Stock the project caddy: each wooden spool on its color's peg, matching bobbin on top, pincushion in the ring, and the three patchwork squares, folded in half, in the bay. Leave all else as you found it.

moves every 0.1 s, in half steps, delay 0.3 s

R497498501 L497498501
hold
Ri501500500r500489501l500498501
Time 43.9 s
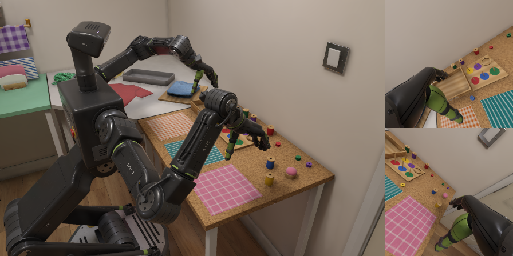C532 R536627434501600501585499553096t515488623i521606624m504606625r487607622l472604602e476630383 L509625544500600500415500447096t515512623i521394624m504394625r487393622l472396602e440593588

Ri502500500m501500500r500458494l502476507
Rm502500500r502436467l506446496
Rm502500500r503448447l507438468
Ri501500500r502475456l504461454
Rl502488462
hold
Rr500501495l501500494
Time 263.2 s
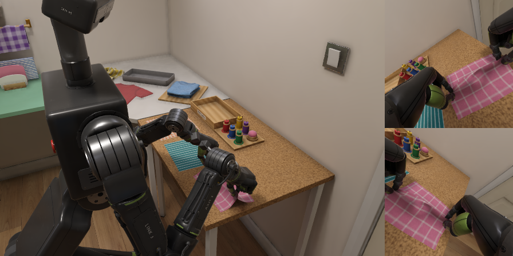C532 R533666430492599511585501552000t516538624i517552625m506545563r490543556l478542551e478661363 L512666466506599487410500457000t516463623i517450624m506455563r490457556l478458551e431658496

hold
hold
hold
hold
hold
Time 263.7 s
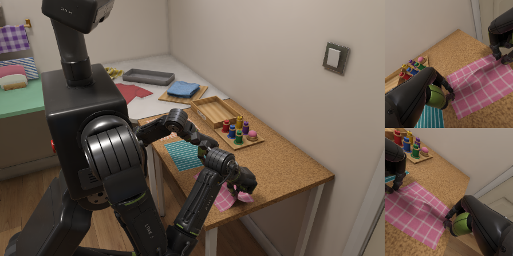C532 R533666430492599511585501552000t516538624i517552625m506545563r490543556l478542551e478661363 L512666466506599487410500457000t516463623i517450624m506455563r490457556l478458551e431658496

hold
Lt501478491i503518491m500500501r500500501l500500501
Lt500495497i500501498m500500502r500500503l501502504
Lt499514501i498480502m500501506r500502508l501502506
Lt499522501i498473502m500501506r500501506l501502507
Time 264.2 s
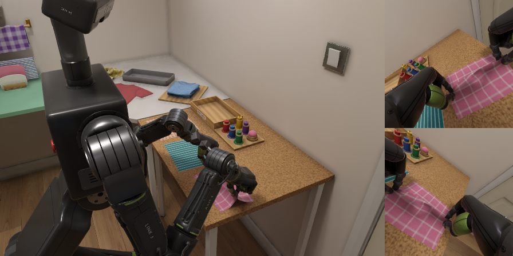C532 R533666430492599511585501552000t516538624i517552625m506545563r490543556l478542551e478661363 L512666466506599487410500457000t516463623i517450624m506455563r490457556l478458551e431658496

Lt499524502i498472502r500501503
Lt499513501i499487500m500500502r500500502l500501503
Lt500504500m500500505r500500502
hold
Lt500499500r500500502
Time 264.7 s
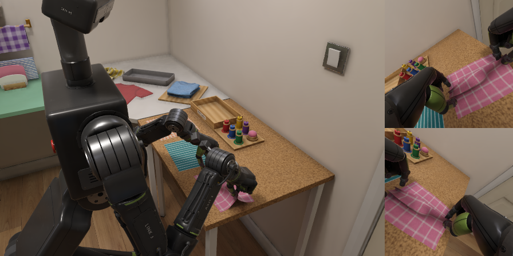C532 R533666430492599511585501552000t516538624i517552625m506545563r490543556l478542551e478661363 L512666466506599487410500457030t515484624i515422626m506456569r490459563l479460558e431658496

Lr500501501
Lr500501501
hold
L500498500
L502498501
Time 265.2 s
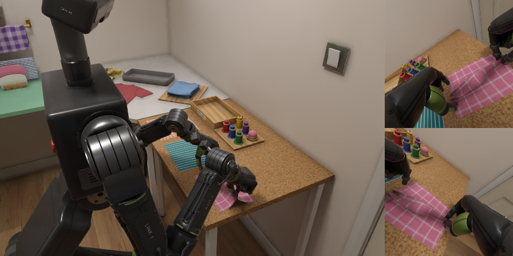C532 R533666430492599511585501552000t516538624i517552625m506545563r490543556l478542551e478661363 L512666466506599487410500457031t515485625i515421625m506456574r490459566l479461559e431658496

L504498502
hold
L501498503
L503498503
hold
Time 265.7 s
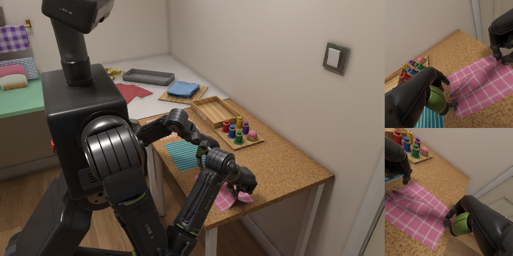C532 R533666430492599511585501552000t515538624i517552625m506545563r490543556l478542551e478661363 L512666466506599487410500457031t515485625i515421625m506456574r490460566l479461559e432657496

hold
hold
hold
hold
hold
hold
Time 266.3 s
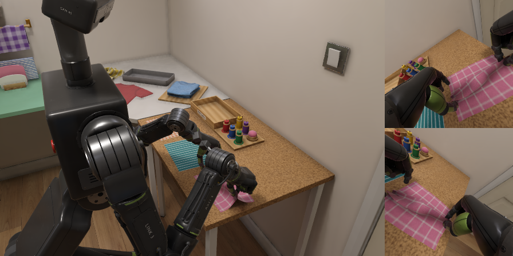C532 R533666430492599511585501552000t515538624i517552625m506545563r490543556l478542551e478661363 L513666467506599487410500457031t515485625i515421625m506456574r490460566l479461559e432657497

hold
hold
hold
hold
hold
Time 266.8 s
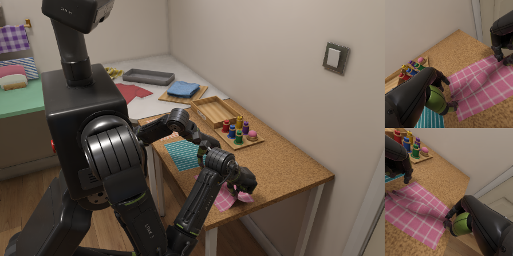C532 R533666430492599511585501552000t515538624i517552625m506545563r490543556l478542551e478661363 L513666467506599487410500457031t515485625i515421625m506456574r490460566l479461559e432657497

hold
hold
hold
hold
hold
hold
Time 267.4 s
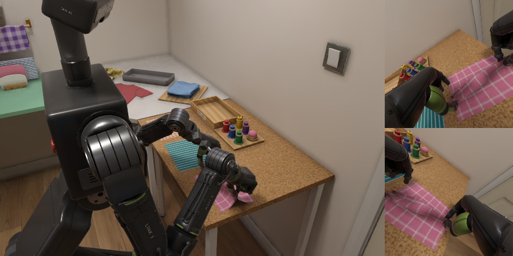C532 R533666430492599511585501552000t515538624i517552625m506545563r490543556l478542551e478661363 L513666467506599487410500457031t515485625i515421625m506456574r490460566l479461559e432657497

hold
hold
hold
hold
hold
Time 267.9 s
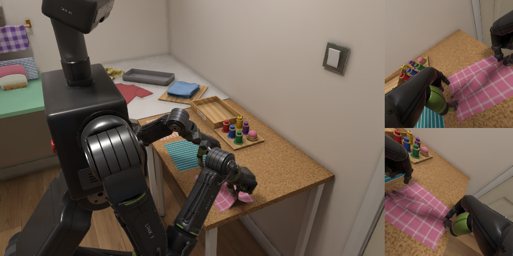C532 R533666430492599511585501552000t515538624i517552625m506545563r490543556l478542551e478661363 L513666467506599487410500457031t515485625i515421625m506456574r490460566l479461559e432657497

hold
hold
hold
hold
hold
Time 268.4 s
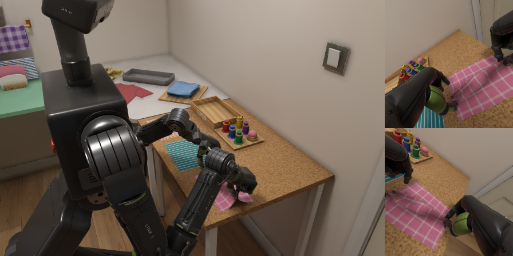C532 R533666430492599511585501552000t515538624i517552625m506545563r490543556l478542551e478661363 L513666467506599487410500457031t515485625i515421625m506456574r490460566l479461559e432657497

hold
hold
hold
Rt503527488
hold
hold
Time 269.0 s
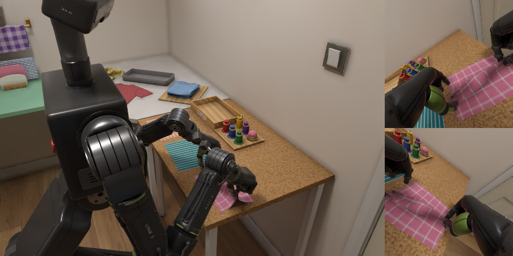C532 R533666430492599511585501552000t515538624i517552625m506545563r490543556l478542551e478661363 L513666467506599487410500457031t515485625i515421625m506456574r490460566l479461559e432657497

hold
hold
hold
hold
hold
hold
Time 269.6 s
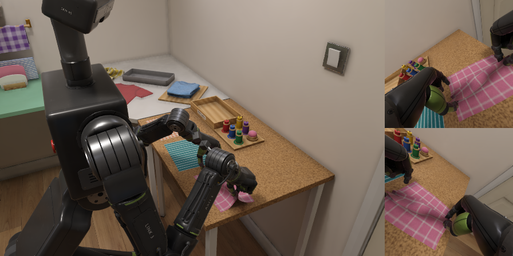C532 R533666430492599511585501552000t515538624i517552625m506545563r490543556l478542551e478661363 L513666467506599487410500457031t515485625i515421625m506456574r490460566l479461559e432657497

hold
hold
hold
hold
hold
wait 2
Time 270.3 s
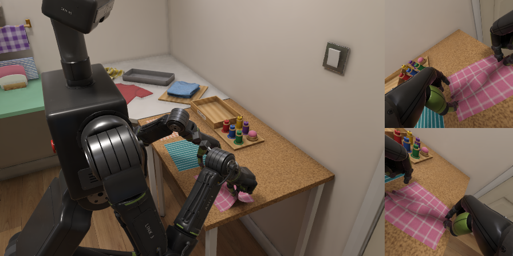C532 R533666430492599511585501552000t515538624i517552625m506545563r490543556l478542551e478661363 L513666467506599487410500457031t515485625i515421625m506456574r490460566l479461559e432657497

hold
hold
hold
hold
hold
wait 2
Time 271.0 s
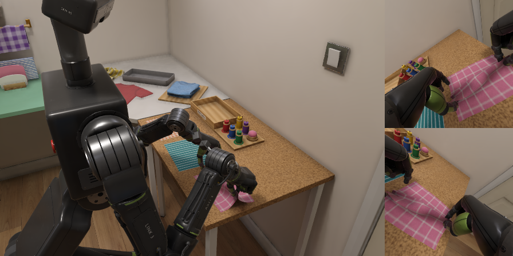C532 R533666430492599511585501552000t515538624i517552625m506545563r490543556l478542551e478661363 L513666467506599487410500457031t515485625i515421625m506456574r490460566l479461559e432657497

hold
hold
hold
hold
hold
hold
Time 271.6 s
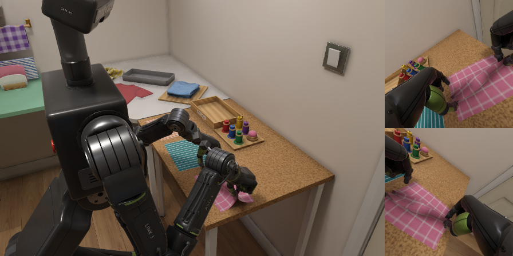C532 R533666430492599511585501552000t515538624i517552625m506545563r490543556l478542551e478661363 L513666467506599487410500457031t515485625i515421625m506456574r490460566l479461559e432657497

hold
hold
hold
hold
hold
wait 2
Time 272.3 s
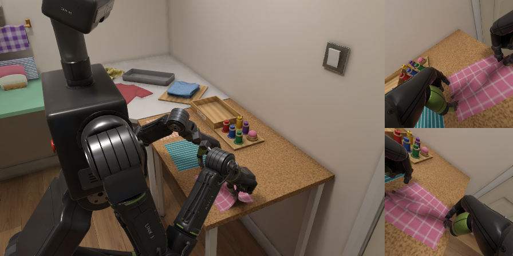C532 R533666430492599511585501552000t515538624i517552625m506545563r490543556l478542551e478661363 L513666467506599487410500457031t515485625i515421625m506456574r490460566l479461559e432657497

hold
hold
hold
hold
hold
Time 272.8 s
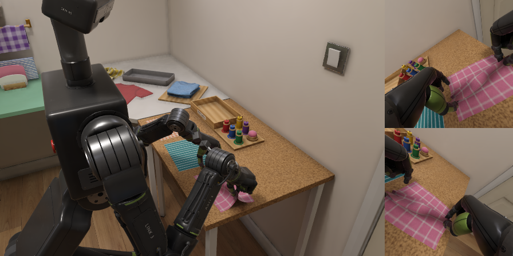C532 R533666430492599511585501552000t515538624i517552625m506545563r490543556l478542551e478661363 L513666467506599487410500457031t515485625i515421625m506456574r490460566l479461559e432657497

hold
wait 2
L500504500
L500510500
L497516501
L497520501
